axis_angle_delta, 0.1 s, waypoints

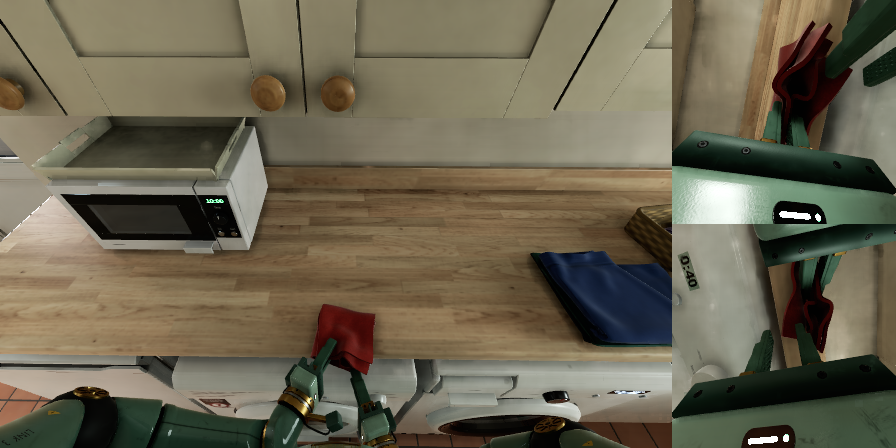R 288 -45 888, 95 28 -14, 13 4 99, 32. L 342 12 932, 87 -47 -16, -18 0 -98, 9. Base. Head 0 46. Camera 99 0 1583, 70 0 -72, 0 -100 0

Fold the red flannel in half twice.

right position: 1.1 0.4 0.2; rotation: -0.01 0.54 0.84 0.8
left position: -0.1 0.0 0.0; rotation: -0.28 -0.05 -0.96 0.8; gripper: 0.6
base: 0.0 0.0 0.0
head: 0.0 0.3
